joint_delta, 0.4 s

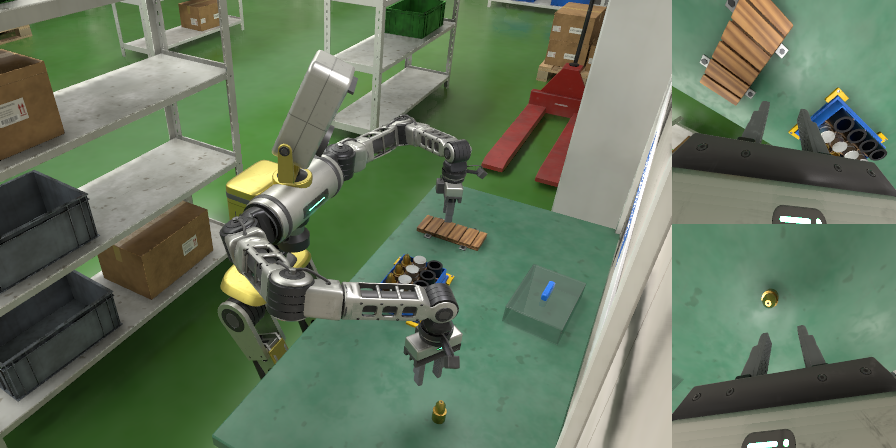R joints 107 36 -111 76 -74 83 -111, 533 -225 116, -1 0 -100, -54 -84 0, 38. L joints 86 80 -73 118 96 -101 -115, 353 353 143, 0 0 -100, 45 -89 0, 40. Torso joints 388. Base. Camera 758 -1018 1059, -41 71 -57, 86 51 1

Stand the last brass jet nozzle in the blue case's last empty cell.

R443439508355496486409500 L483515509346461498364500 B500500500
